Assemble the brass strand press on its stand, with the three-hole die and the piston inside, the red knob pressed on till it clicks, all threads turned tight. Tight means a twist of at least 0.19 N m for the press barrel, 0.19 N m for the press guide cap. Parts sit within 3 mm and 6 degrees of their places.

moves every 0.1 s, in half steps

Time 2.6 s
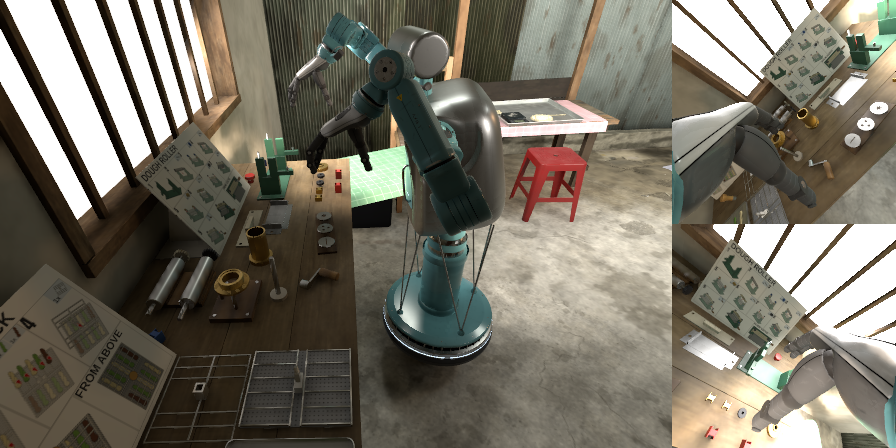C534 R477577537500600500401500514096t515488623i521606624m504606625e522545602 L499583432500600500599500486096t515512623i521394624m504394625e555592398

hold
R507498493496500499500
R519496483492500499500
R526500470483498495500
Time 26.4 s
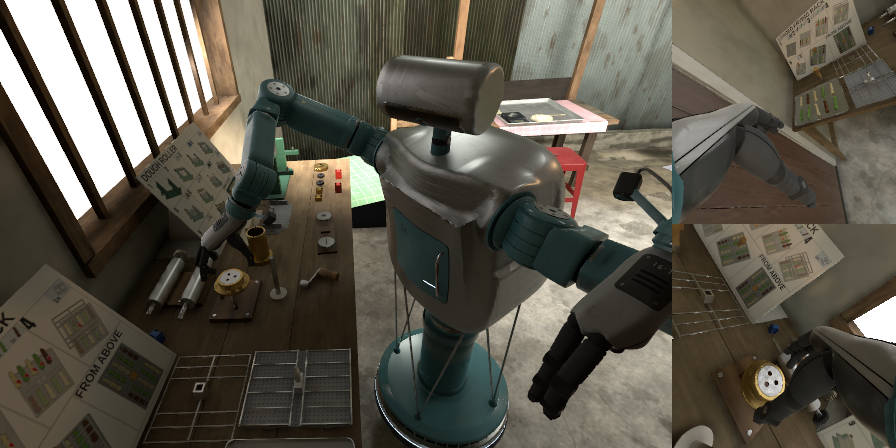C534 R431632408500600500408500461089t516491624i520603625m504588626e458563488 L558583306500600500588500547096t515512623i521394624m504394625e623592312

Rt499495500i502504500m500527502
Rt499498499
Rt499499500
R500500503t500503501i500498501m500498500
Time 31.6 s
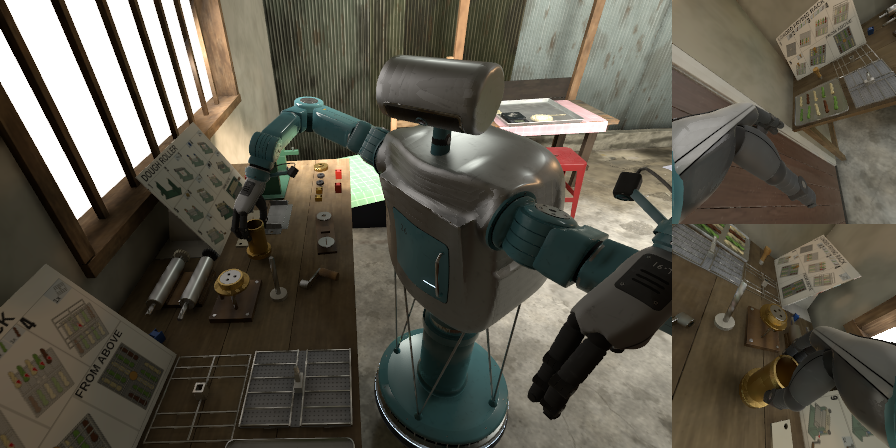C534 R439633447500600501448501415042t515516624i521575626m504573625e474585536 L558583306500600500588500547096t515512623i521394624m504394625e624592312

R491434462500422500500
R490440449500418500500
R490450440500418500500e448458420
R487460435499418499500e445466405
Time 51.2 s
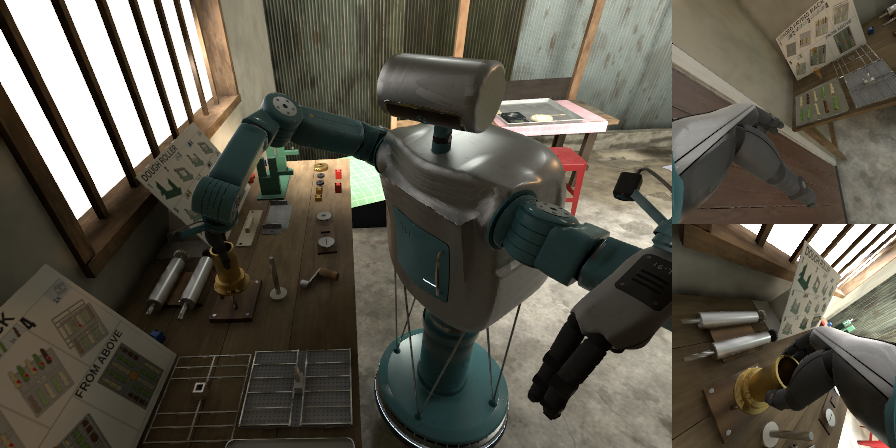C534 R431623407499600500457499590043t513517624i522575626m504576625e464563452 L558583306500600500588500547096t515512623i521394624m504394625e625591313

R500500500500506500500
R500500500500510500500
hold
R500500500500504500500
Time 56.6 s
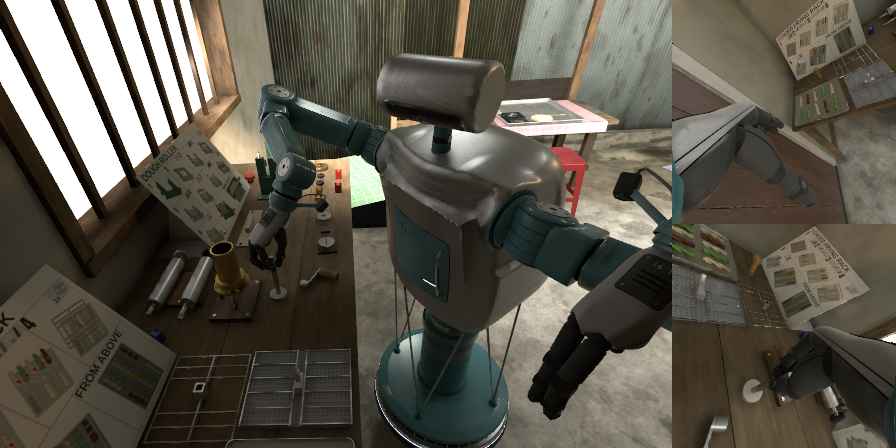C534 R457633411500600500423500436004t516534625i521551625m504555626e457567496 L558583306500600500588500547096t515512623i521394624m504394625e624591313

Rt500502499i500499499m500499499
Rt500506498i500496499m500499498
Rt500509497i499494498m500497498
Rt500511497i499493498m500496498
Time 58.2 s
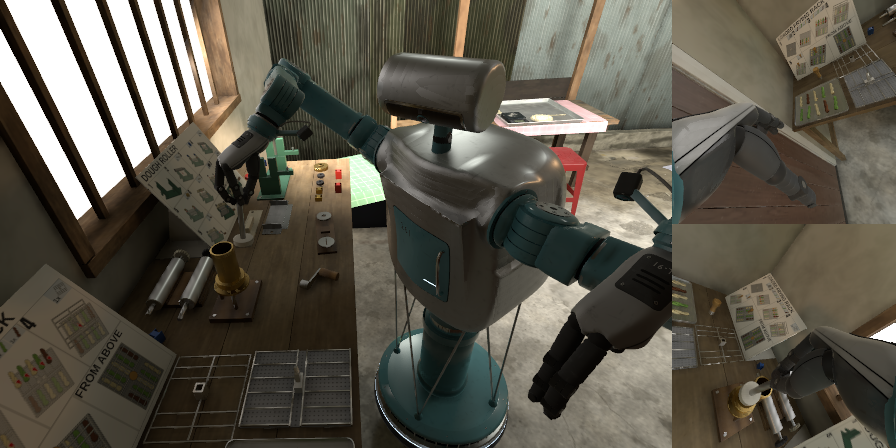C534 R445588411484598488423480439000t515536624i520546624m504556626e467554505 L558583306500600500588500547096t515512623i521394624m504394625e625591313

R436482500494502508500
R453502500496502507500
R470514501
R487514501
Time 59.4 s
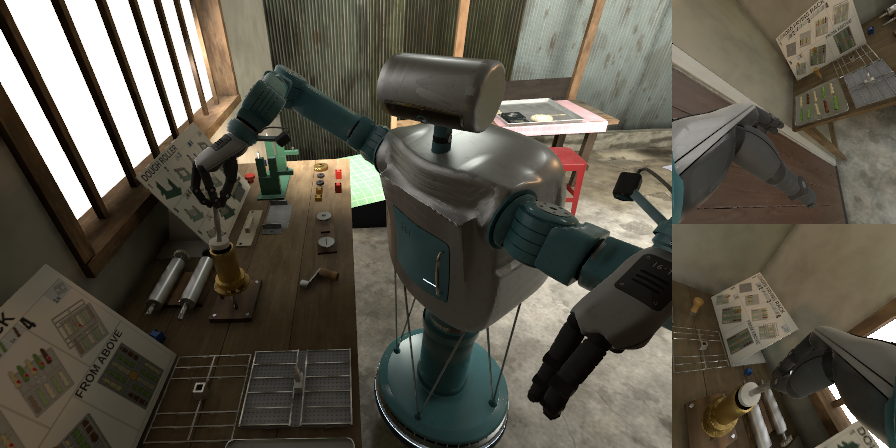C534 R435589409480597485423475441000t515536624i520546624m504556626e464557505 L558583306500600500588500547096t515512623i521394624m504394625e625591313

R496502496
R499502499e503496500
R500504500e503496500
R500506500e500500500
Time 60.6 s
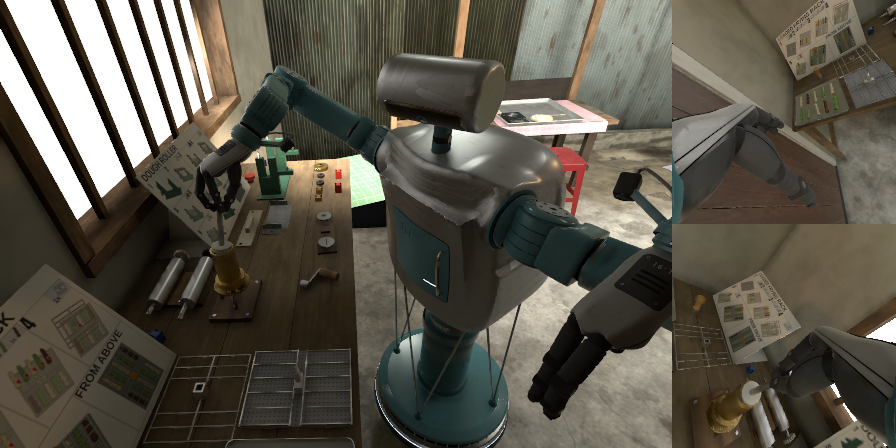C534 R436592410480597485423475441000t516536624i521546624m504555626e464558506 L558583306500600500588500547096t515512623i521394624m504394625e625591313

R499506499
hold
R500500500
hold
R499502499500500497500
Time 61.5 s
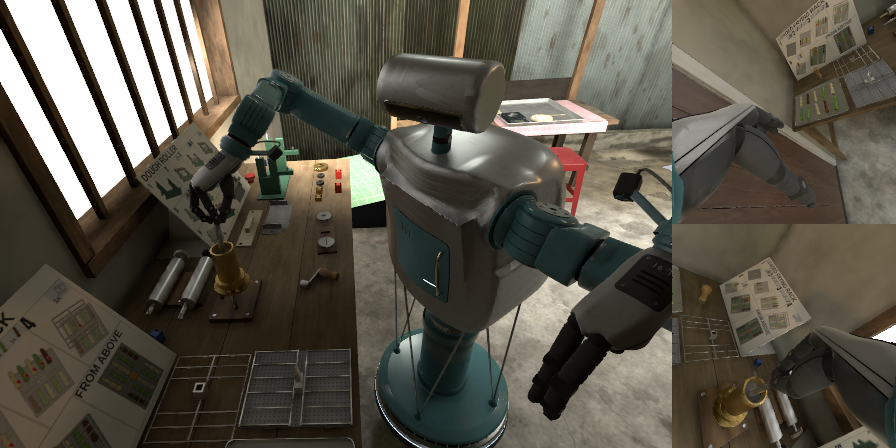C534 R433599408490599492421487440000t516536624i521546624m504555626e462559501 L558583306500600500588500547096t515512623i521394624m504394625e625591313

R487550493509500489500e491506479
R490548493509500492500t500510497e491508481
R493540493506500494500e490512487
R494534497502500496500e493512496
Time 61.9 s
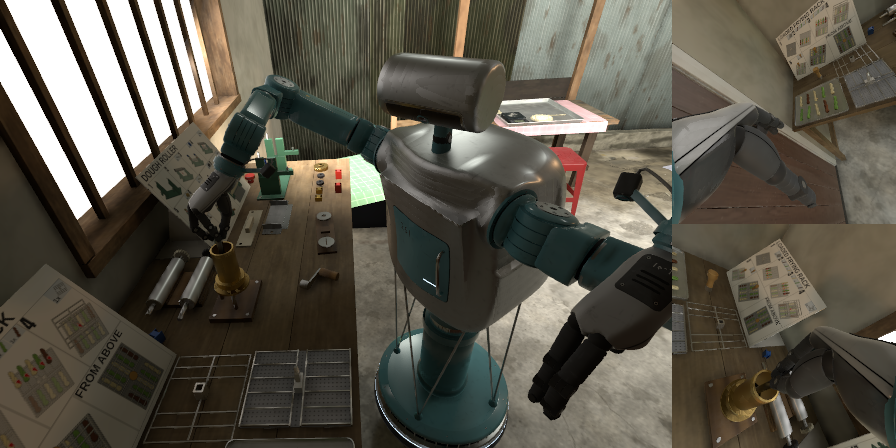C534 R431609407496600497421495439000t516536624i521546624m504555626e460562497 L558583306500600500588500547096t515512623i521394624m504394625e625591313

R497524500
R500514500500500500500
R501506499
hold
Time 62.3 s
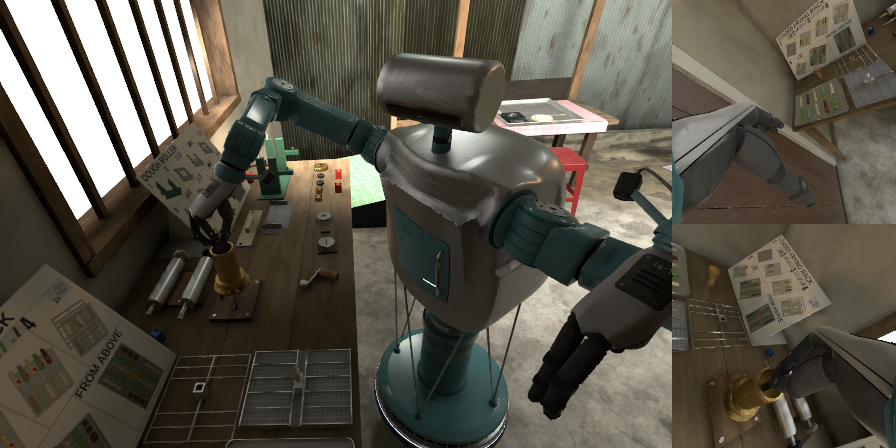C534 R431612407497600497421495439000t516536624i521546624m504555626e459563497 L558583306500600500588500547096t515512623i521394624m504394625e625591313

hold
Rt500510497
Rt500505499i500498499m501496498
Rt500499500i500501500m500501500
hold
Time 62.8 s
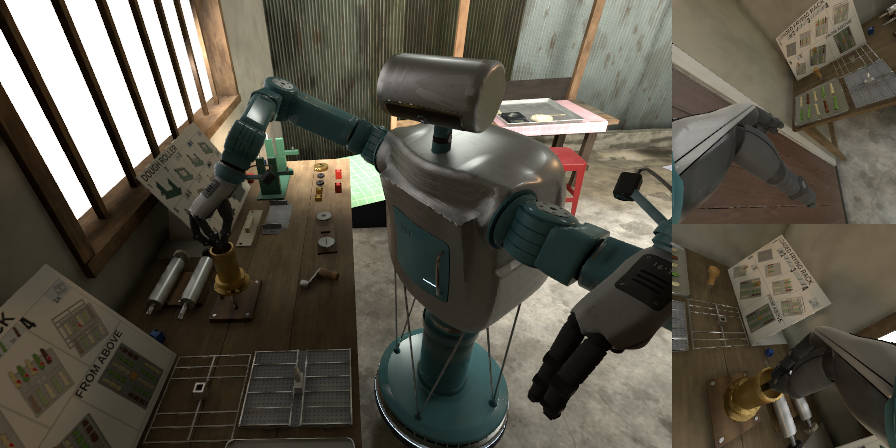C534 R431612407497600497421495439002t515535625i521547624m504557626e459563497 L558583306500600500588500547096t515512623i521394624m504394625e625591313

Rt500498500i500502501m500501500
Rt500498500i500502501m500502500
Rt500497500i500503500m500503500
Rt500492500i500514501m500508500
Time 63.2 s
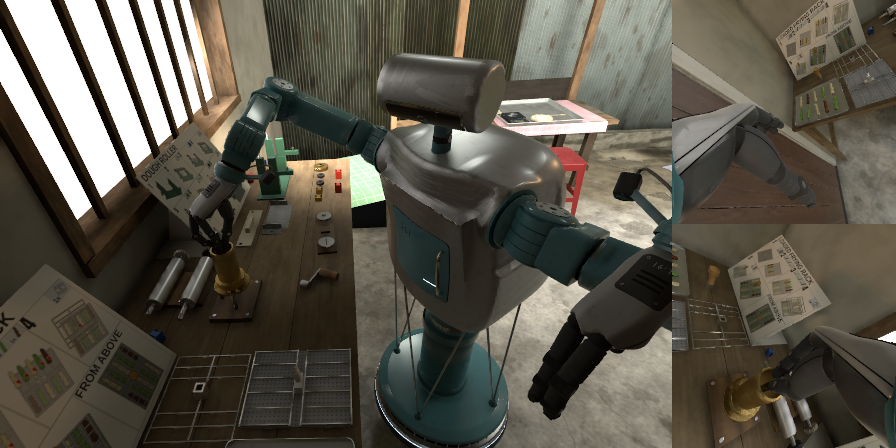C534 R431612407496600497421495439007t515532625i521549625m504559626e459563497 L558583306500600500588500547096t515512623i521394624m504394625e625591313

Rt500490499i500518500m500509499
hold
Rt500497500
R500498500t500501500
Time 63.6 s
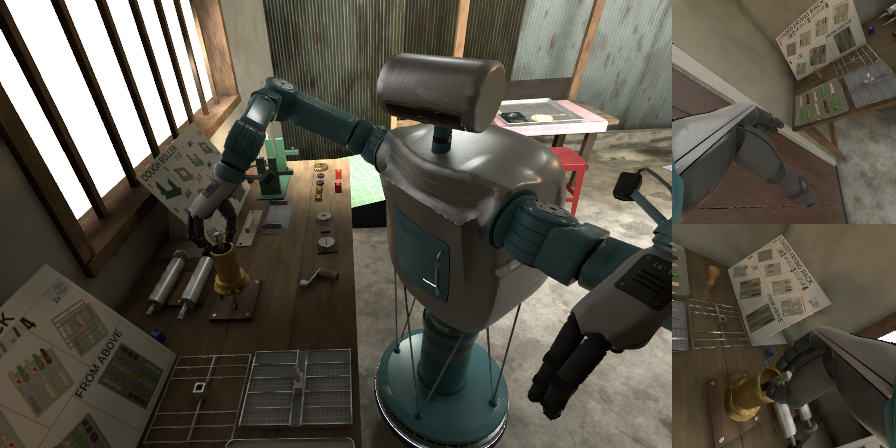C534 R431612407496600497421495439028t515524624i521567625m504567625e459563497 L558583306500600500588500547096t515512623i521394624m504394625e625591313

R500494503t500499500i500504500m500503500
R501474507t500493500i500509500m501509500
R504456518t500487500i500514500m501514500
R513456548500498500500t500484500i500516500m500516500
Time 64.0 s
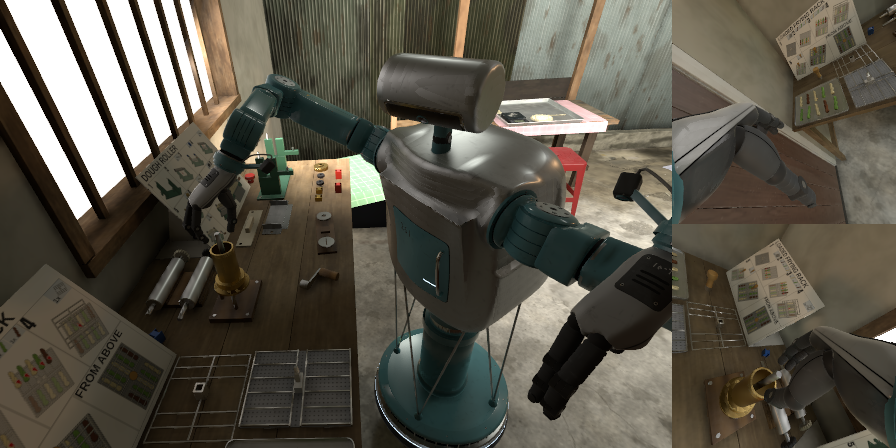C534 R431607409496600497421495439043t515518624i521576625m504576625e460561498 L558583306500600500588500547096t515512623i521394624m504394625e625591313

R522470581501498499500t500483500i500517500m500517500
R526488602501498499500
R527504610e537532603
R529514611501498499500
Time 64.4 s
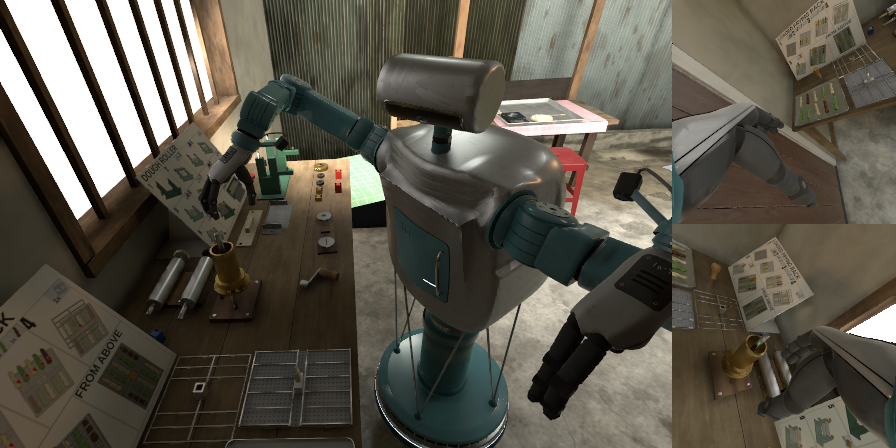C534 R436603428496600497422495438075t515502624i521592625m504592625e466566518 L558583306500600500588500547096t515512623i521394624m504394625e625591313

R529516611
R529516611501498499500
R529516611503498497500
R529516611503498497500
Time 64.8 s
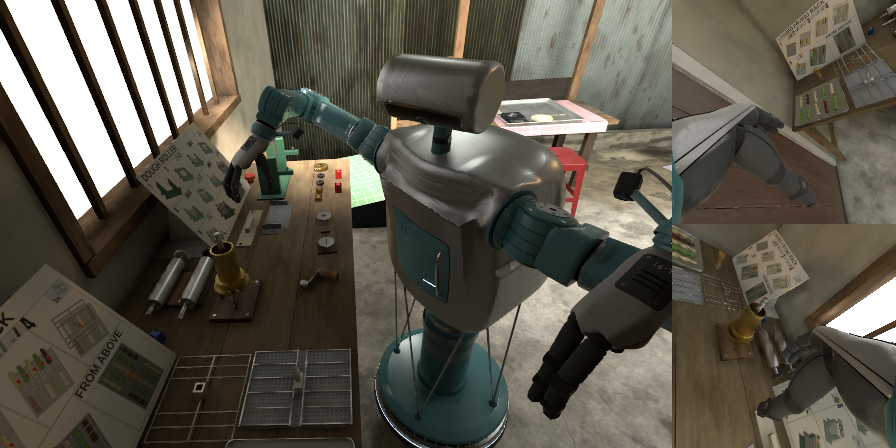C534 R443607455497600497423496437077t515501624i521592625m504593625e477580537 L558583306500600500588500547096t515512623i521394624m504394625e624591312

R527516612
R527518612501498499500
R529518611e581582544
R529516611503498497500
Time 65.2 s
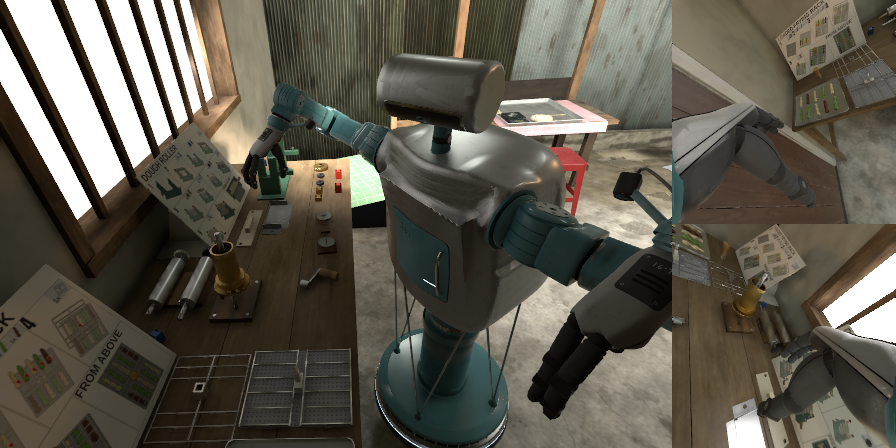C534 R449611478498600497423496436077t515501624i521592625m504593625e493599550 L558583306500600500588500547096t515512623i521394624m504394625e625591313

R529516614504498499500
R527516612
R527516612503498497500e579552510
R529516611503496497500e573540504
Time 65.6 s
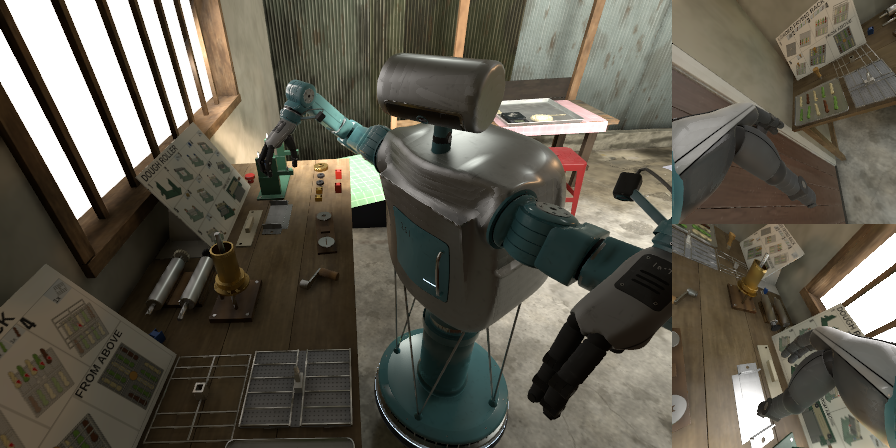C534 R455614502498600498425497434077t515501624i521592625m504593625e511613553 L558583306500600500588500547096t515512623i521394624m504394625e625591313

R529518611e574530502
R527516612e574518502
R529516614501498499500e571504502
R529516611e565492501
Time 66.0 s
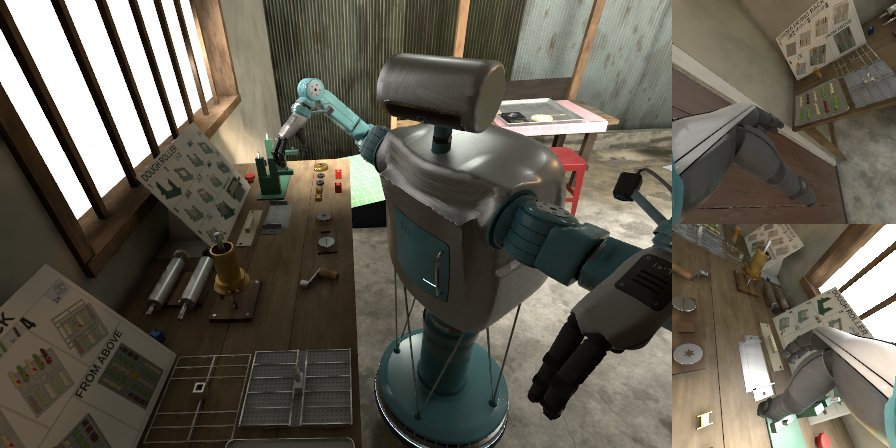C534 R461617525498600498426497433077t515501624i521592625m504593625e526618554 L558583306500600500588500547096t515512623i521394624m504394625e625591313

R529516611503498497500e558482503
R527514612e542486501
R527514610503498500500e538476502
R527516610e531472504
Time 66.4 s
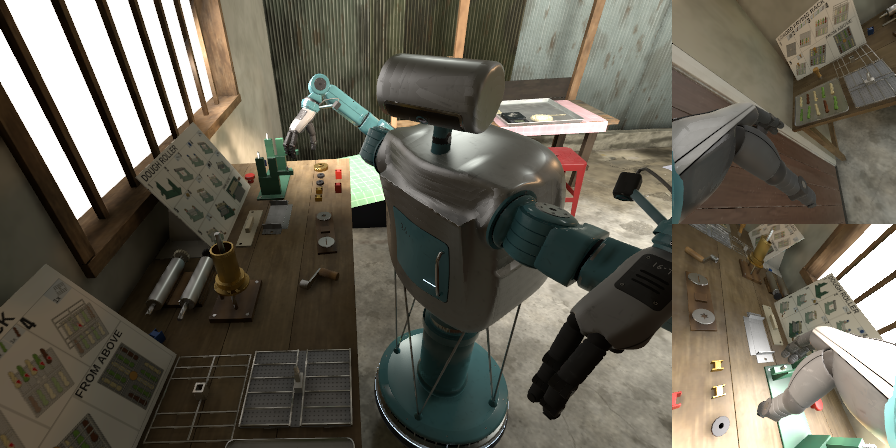C534 R467621549499600499427498432077t515501624i521592625m504593625e537615554 L558583306500600500588500547096t515512623i521394624m504394625e624591312

R529516611e520470503
R527516610501498499500e507464507
R527518610e500460508
R526524608504498499500e494456508
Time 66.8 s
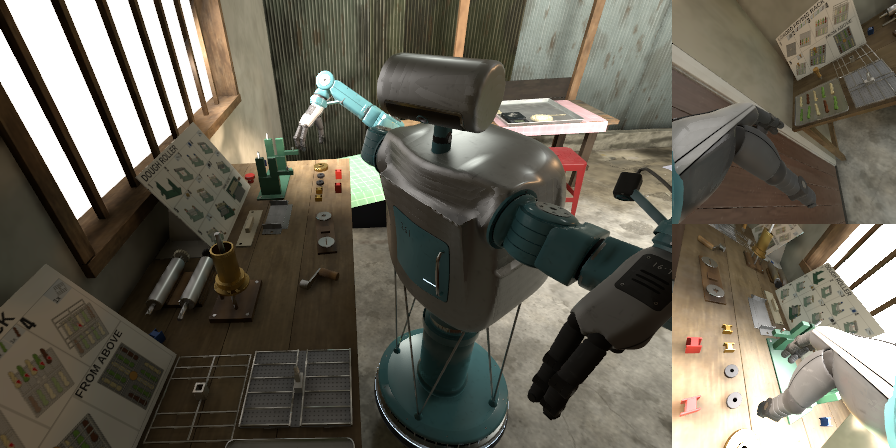C534 R472624572499600498428498431077t515501624i521592625m504593625e539608555 L558583306500600500588500547096t515512623i521394624m504394625e625591313

R525532604e483464508
R521550588e477484505
R514566567501498499500
R509574541
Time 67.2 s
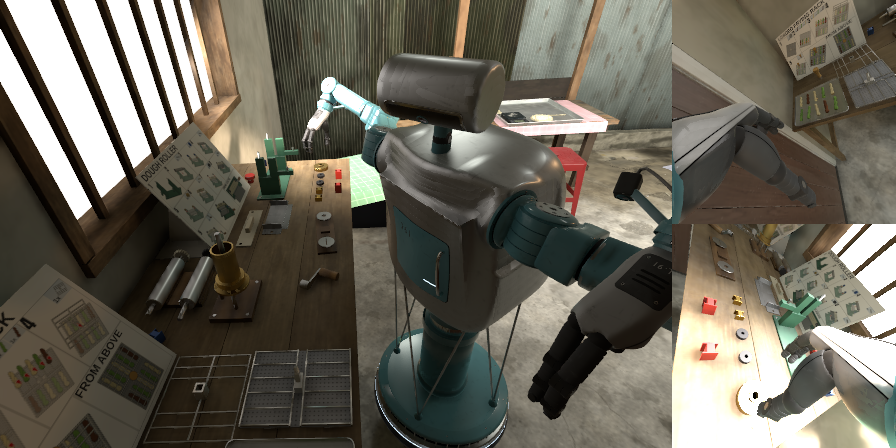C534 R477636589500600499429499430077t515501624i521592625m504593625e535603557 L558583306500600500588500547096t515512623i521394624m504394625e624591313

R504568521
R501556510
R500540503503500500500
R500522500
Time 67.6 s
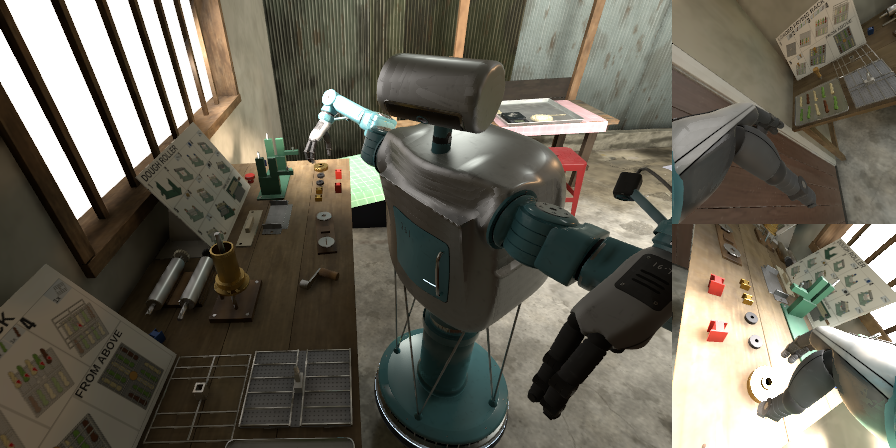C534 R477646591500600500429500430077t515501624i521592625m504593625e534608556 L558583306500600500588500547096t515512623i521394624m504394625e625591313

hold
hold
hold
hold
R499512499t500504500i500497500m500497500
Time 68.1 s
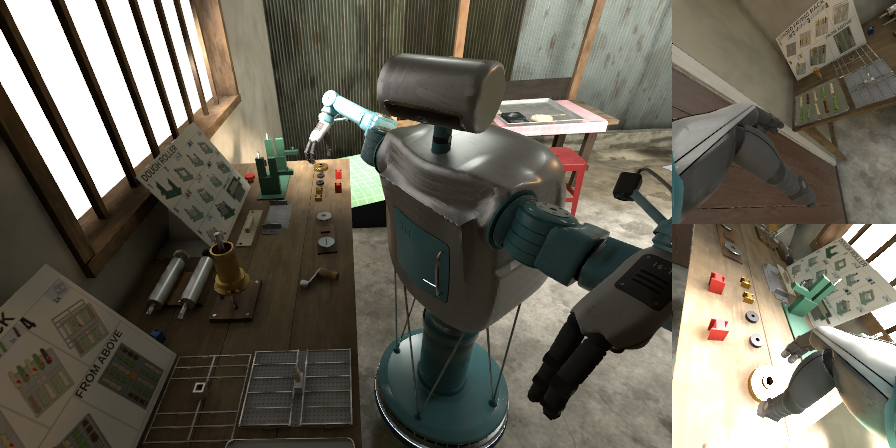C534 R477647591500600501429500430076t515501624i521592625m504593625e534608556 L558583306500600500588500547096t515512623i521394624m504394625e624591313

R499524499t500506500i500495500m500495500
R497532500t500506500i500495500m500495500
R499532501499500499500t500506500i500495500m500495500
R500528500t500505500i500495500m500495500
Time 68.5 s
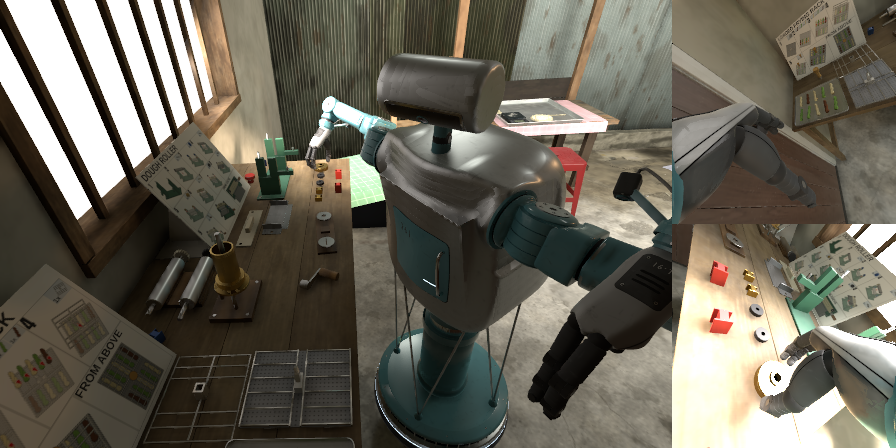C534 R477653591500600500429500430064t515507624i521587625m504587625e533611556 L558583306500600500588500547096t515512623i521394624m504394625e624591313

R500524500t500505500i500495500m500495500
R500514500t500505500i500495500m500495500
Rt500504500i500495500m500495500
Rt500499500i501500500m500495500
Rt500501500i500499500m499500500
Rt500508500i500496500m500499500
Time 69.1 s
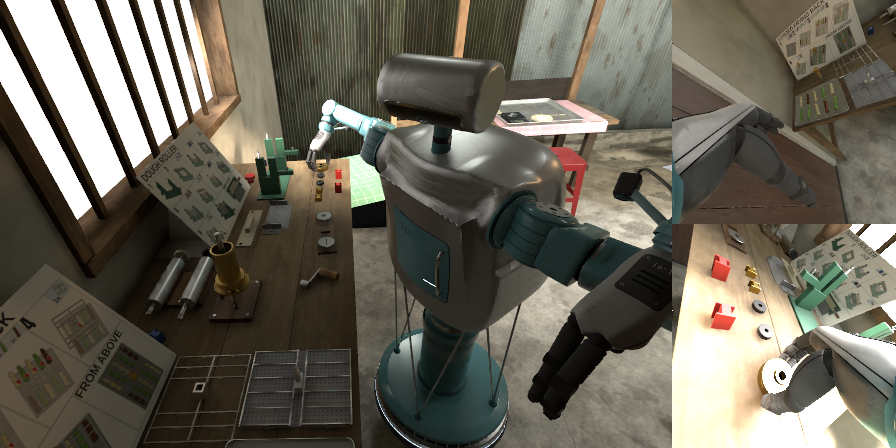C534 R477656591501600500429500430056t515511624i521582625m504581626e533612555 L558583306500600500588500547096t515512623i521394624m504394625e625591313

Rt500514499i499492499m500497499
Rt501517498i500489499m500495499
hold
R500498500t501517498i500489499m500494499
R500478497500498500500
R499452493500496500500t501516498i499488499
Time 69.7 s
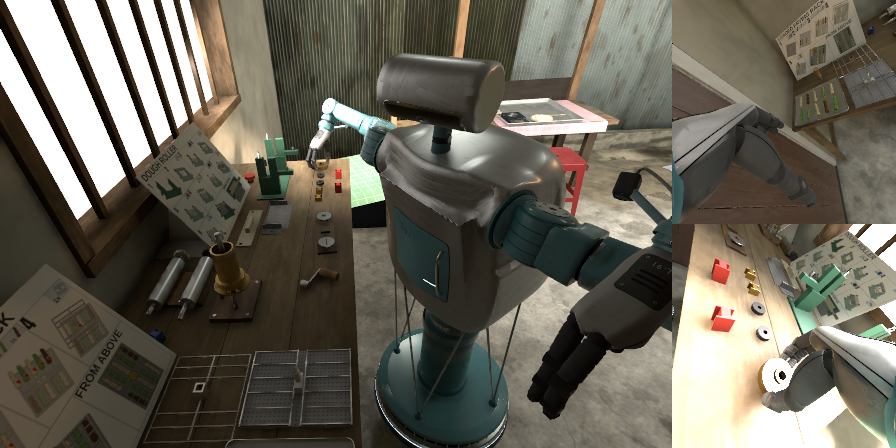C534 R477653591501600500429500429052t515513624i521581625m504580625e533611555 L558583306500600500588500547096t515512623i521394624m504394625e625591313

R493428479500488500500
R488418459500478500500e507464504
R483426433500472500500e517464503
R481442413500472500500e518478502
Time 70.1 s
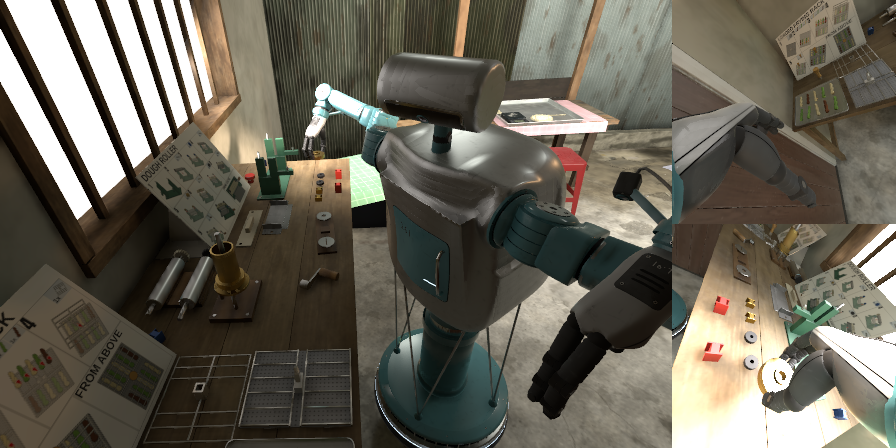C534 R474637580501600501441501419052t515513624i521581626m504580625e535605556 L558583306500600500588500547096t515512623i521394624m504394625e625591313

R477458400500472500500e520476500
R473470393500470500500e510478502
R474476392497470500500
R473476393497470500500
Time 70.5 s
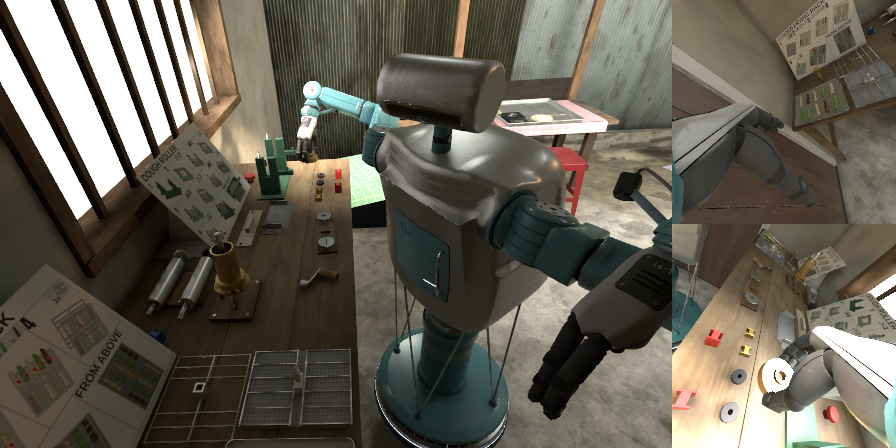C534 R470631561501600502458502409052t515513624i521580626m504580625e538601556 L558583306500600500588500547096t515512623i521394624m504394625e625591313

R471476392499472501500
R471476392499472501500
R471474392497470500500
R473474393499470499500
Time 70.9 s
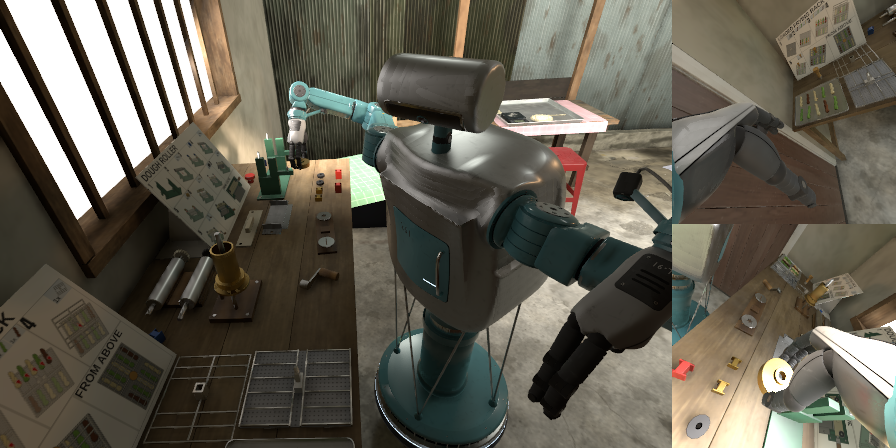C534 R463626535501600502481502402052t515513624i521580626m504580625e532600557 L558583306500600500588500547096t515512623i521394624m504394625e625591313

R473476393500470500500
R473476390499470501500e429494498
R474476392499470501500
R473474393499472501500
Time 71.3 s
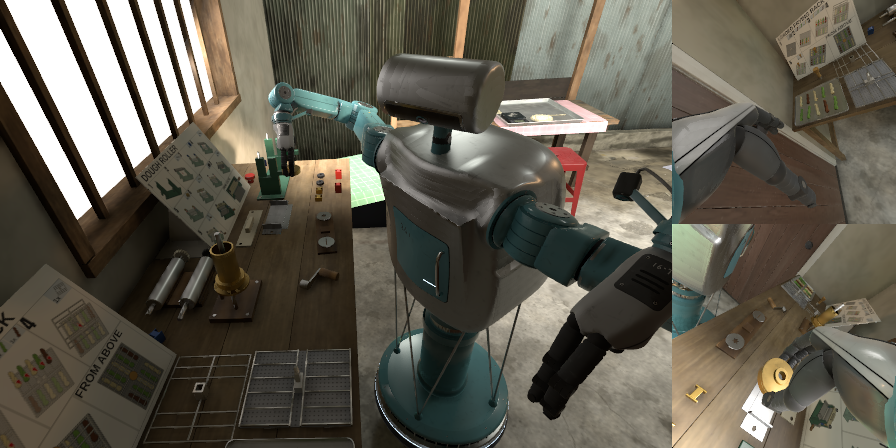C534 R458621512500600502503502400052t515513624i521580626m504580625e517598557 L558583306500600500588500547096t515512623i521394624m504394625e624591312

R473474393499472499500
R473476393499470499500
R473476393499470501500
R473474393499472501500
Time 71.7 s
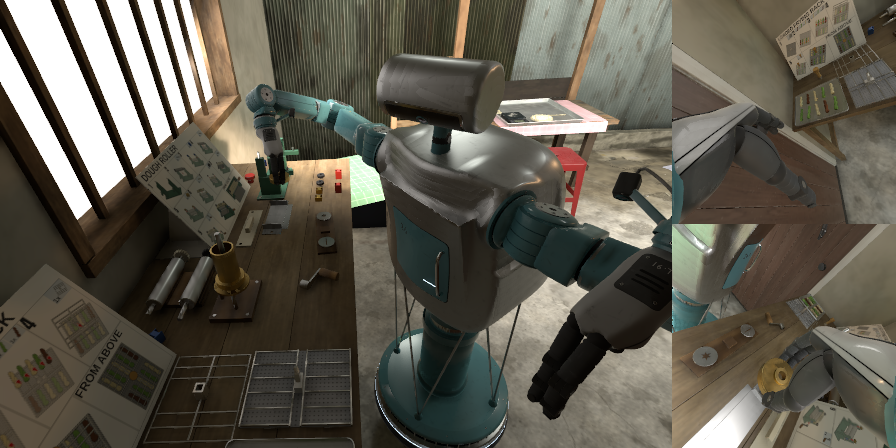C534 R452615489500600502524502403052t515513624i521580626m504580625e497594552 L558583306500600500588500547096t515512623i521394624m504394625e624591312

R474474395500472500500
R474476395500472500500
R473476393499470501500
R474476392499470501500e413476420
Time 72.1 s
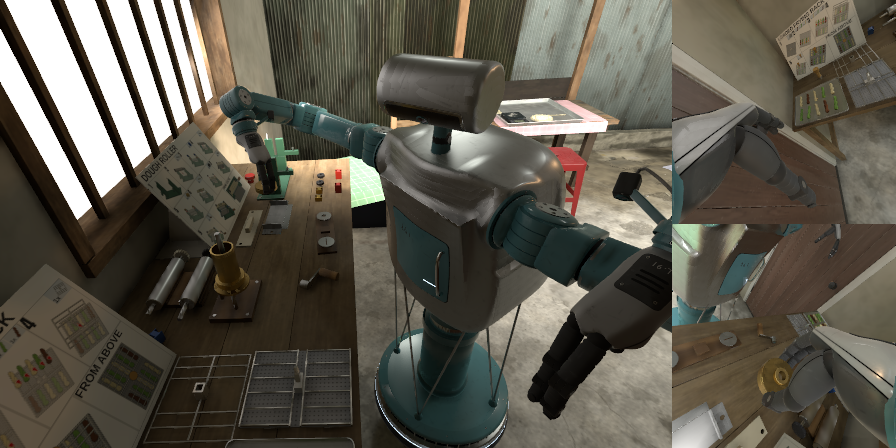C534 R446610467500600502545502411052t515513624i521580626m504580625e475590538 L558583306500600500588500547096t515512623i521394624m504394625e624591312

R474474392499472501500
R474474395500472503500
R474476395500470500500e439470395
R474476395500470500500
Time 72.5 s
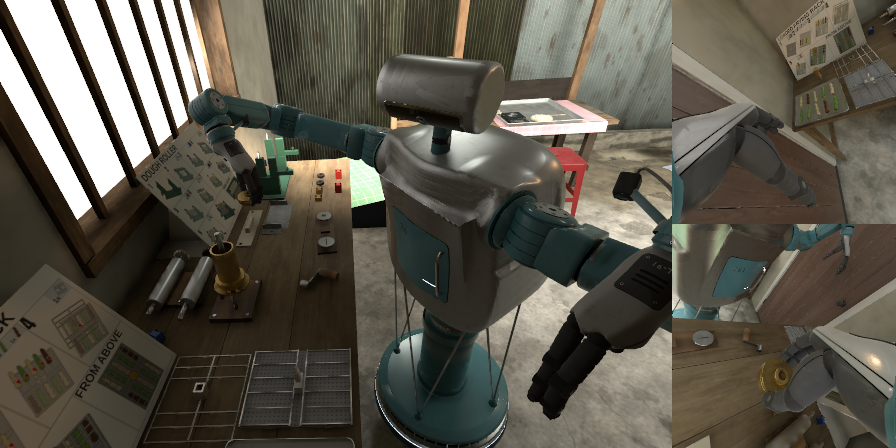C534 R441605444499600503563502422052t515513624i521580626m504580625e460584517 L558583306500600500588500547096t515512623i521394624m504394625e624591312

R474474392499472501500
R474476395500472503500
R475478399500472503500
R477480406500474503500
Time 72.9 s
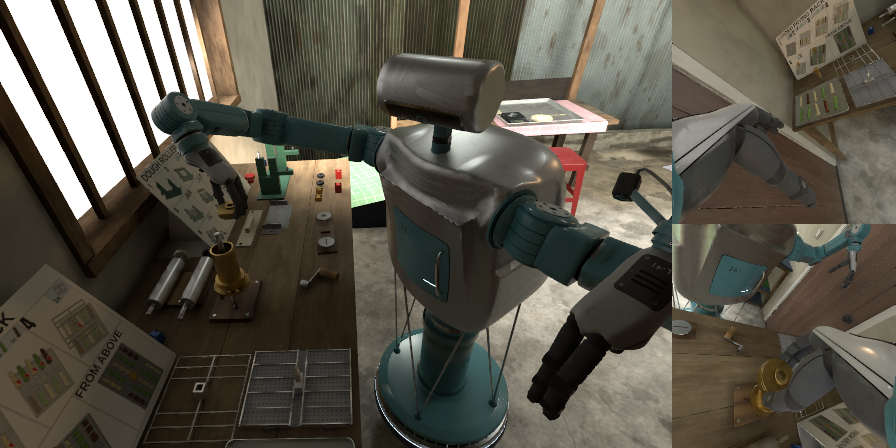C534 R436600422498600502578503437052t515513624i521580626m504580625e453579489 L558583306500600500588500547096t515512623i521394624m504394625e625591313

R479488417500478503500
R482496432499482501500
R488506453500488500500
R494514470501494501500
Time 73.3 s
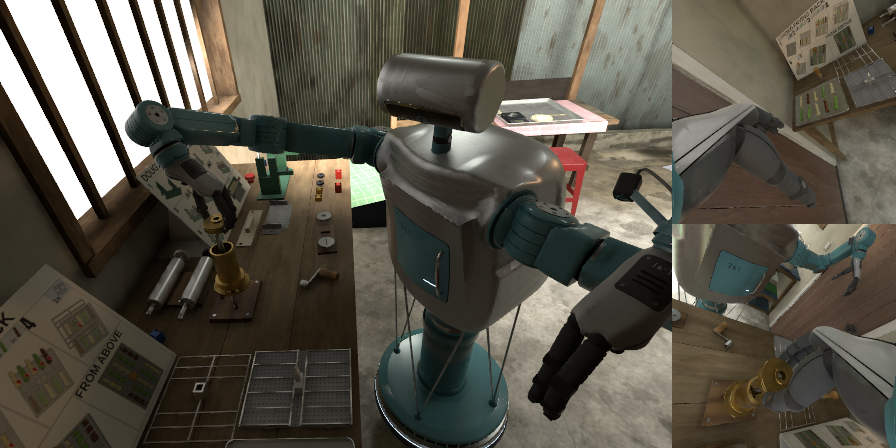C534 R433600409498600502584503446052t515513624i521580626m504580625e454576467 L558583306500600500588500547096t515512623i521394624m504394625e625591313

R495512486500498503500
hold
hold
hold
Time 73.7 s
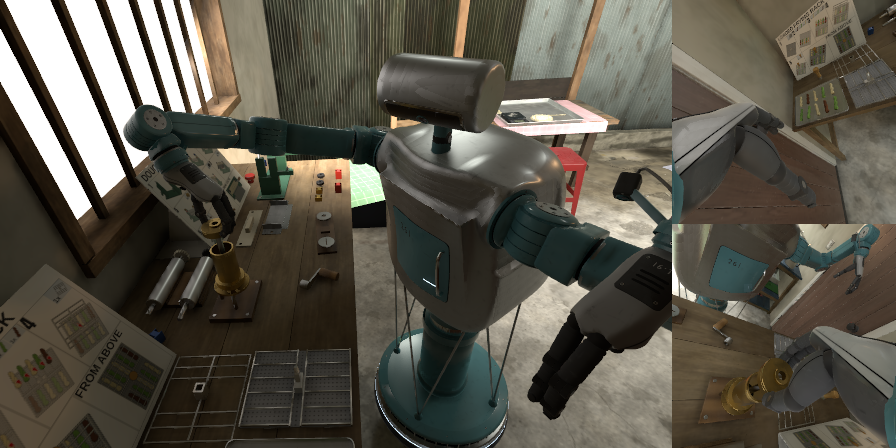C534 R432601408497600502585503447052t515513624i521580626m504580625e455576465 L558583306500600500588500547096t515512623i521394624m504394625e625591313

R499500501497500500500
R498502504493500496500
R497504506493500496500
R497506503
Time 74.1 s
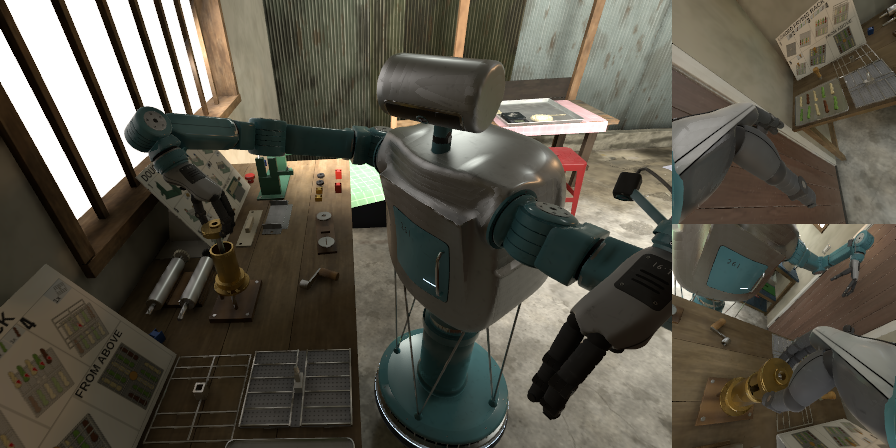C534 R432602408499600498585500447052t515513624i521580626m504580625e454577466 L558583306500600500588500547096t515512623i521394624m504394625e625591313

R500506500
R500508500
R500508500e498500504
R500510500e500500508
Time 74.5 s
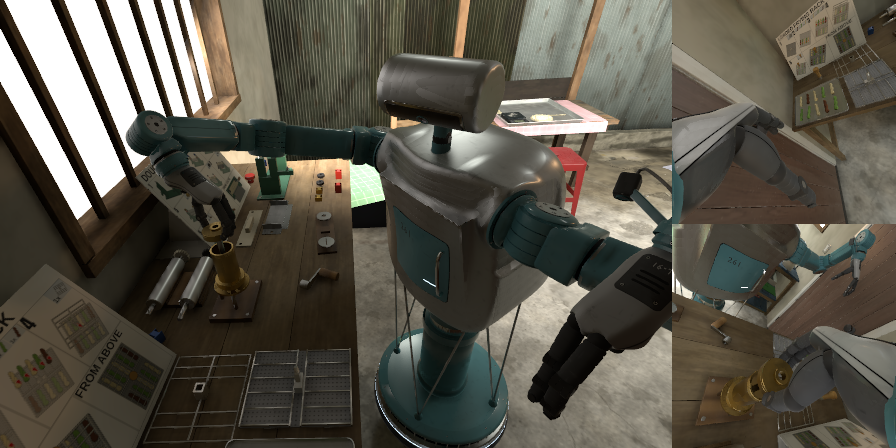C534 R431604408499600498585500447052t515513624i521580626m504580625e454578467 L558583306500600500588500547096t515512623i521394624m504394625e625591313

R500508500
R500508500
R500510500t500517498m502495499
R500510500
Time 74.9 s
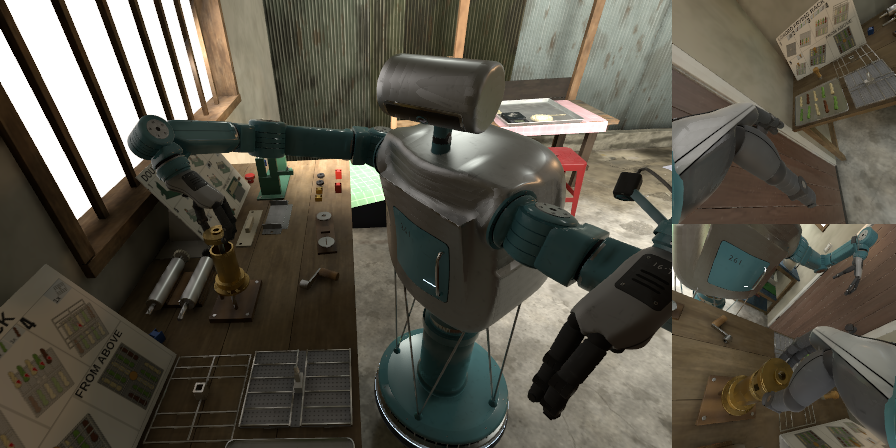C534 R432606408499600498585500447052t515513624i521580626m505580625e453579468 L558583306500600500588500547096t515512623i521394624m504394625e624591312

R500508500
hold
hold
hold
R501510501499500499500
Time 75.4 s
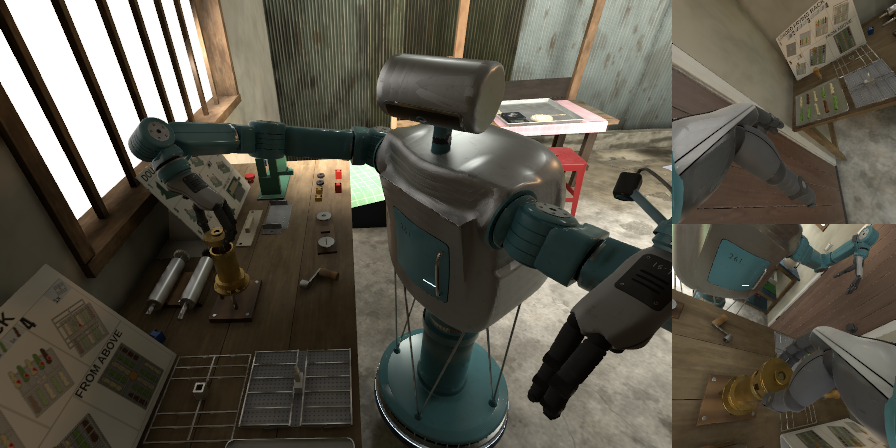C534 R431607408499600498585500447052t514513624i521580626m505580625e453580469 L558583306500600500588500547096t515512623i521394624m504394625e624591312

R501522501
R500528500
R499526499
R500522500
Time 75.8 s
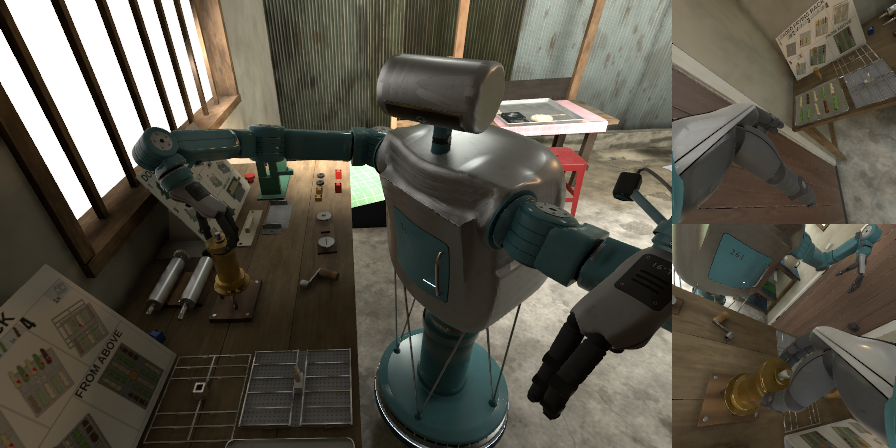C534 R432613408500600498585499447052t514513624i521580626m505580625e452583470 L558583306500600500588500547096t515512623i521394624m504394625e624591312

R500514500500506500500t502517498m500495499
R500506500500528500500
R500502500500554500500e496502571
R500502500500582500500
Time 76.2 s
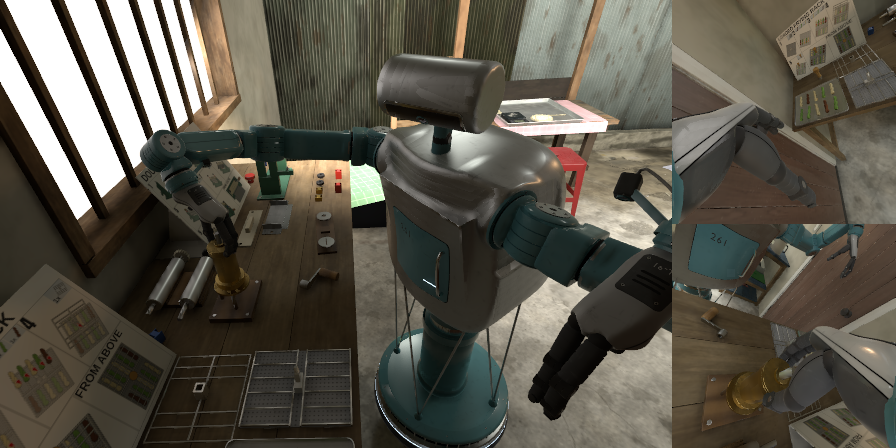C534 R432614408499600498572500431053t514513624i521580626m505580625e451584478 L558583306500600500588500547096t515512623i521394624m504394625e624591312

R500502500500594500500
R500502500497578500500t503517498m500494499
R500502500496554498500
R500502500499540499500e508490534
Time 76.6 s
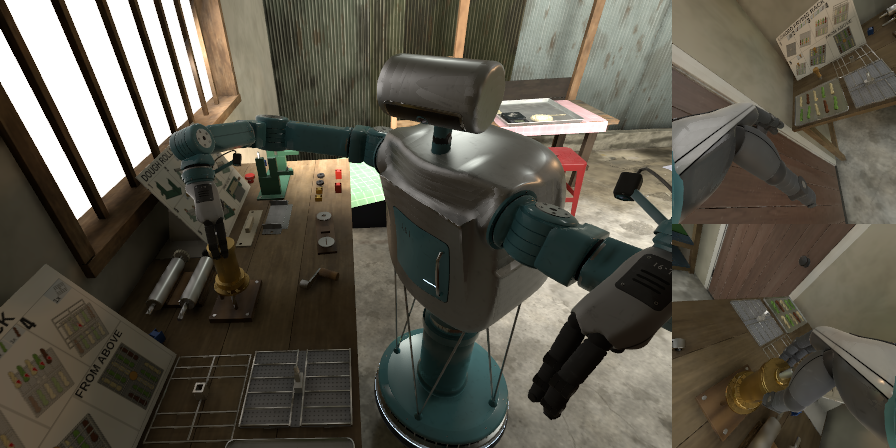C534 R432614408497600499529500404053t514513624i521581626m505580625e452584493 L558583306500600500588500547096t515512623i521394624m504394625e624591312

R500500500499536499500
R500500500500536500500
R500502500500540500500
R499502499500560500500
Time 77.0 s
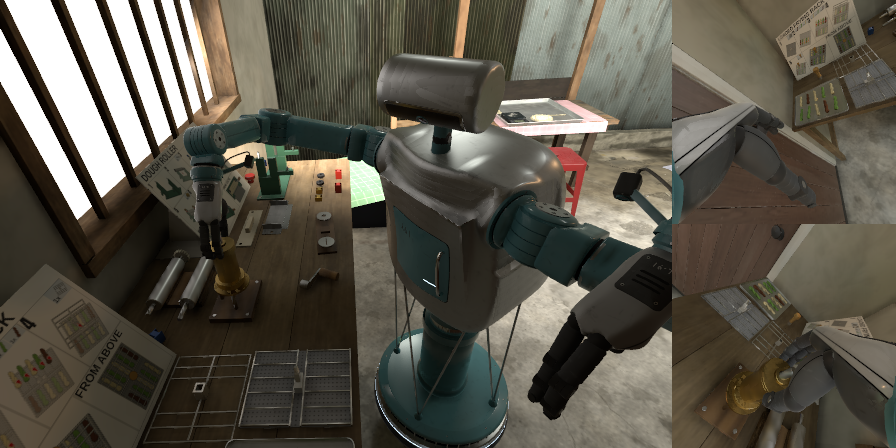C534 R432614408498600500498500400053t515513624i521581626m505580625e453581498 L558583306500600500588500547096t515512623i521394624m504394625e624591313

R499502499500584500500
R500502500500598500500t504517498i498489498e511458506
R500502500497602500500
R499502499497604500500
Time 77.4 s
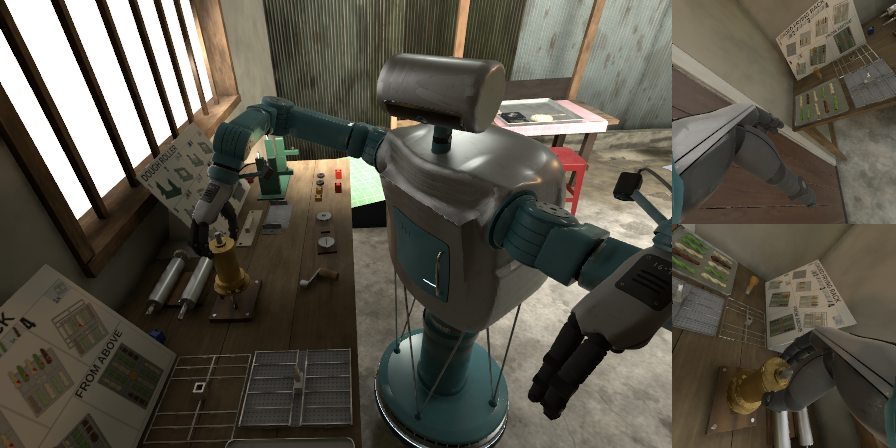C534 R432615408498600501437500423053t516513624i520581625m505580625e455574499 L558583306500600500588500547096t515512623i521394624m504394625e625591313

R499502499500608500500e503456436
R499502499500610500500
R497502500501610501500t500517498i500489499m500495499
R497502500501610501500e508480398
